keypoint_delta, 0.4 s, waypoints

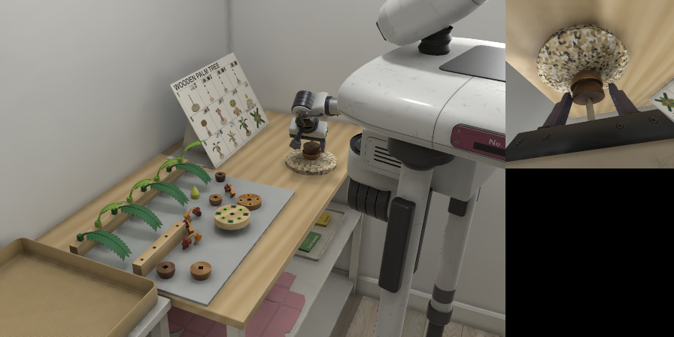R 181 713 1517, 16 84 52, -95 -1 32, 68. Base. Camera 774, 0 46 89, 100 1 0

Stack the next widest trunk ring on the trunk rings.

R490477476502501498504501502 B500500500
